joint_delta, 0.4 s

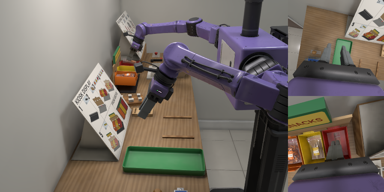R joints 95 75 74 52 91 66 -41, 563 -682 135, 46 -3 -89, -7 -100 -1, 2. L joints 149 80 47 131 60 89 19, 469 289 274, 50 -4 -87, -9 -100 0, 32. Torso joints 725. Base. Camera 457 1116 725, 1 -90 -43, -100 0 -3

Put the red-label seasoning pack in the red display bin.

R412468501456593419485502 B500500500
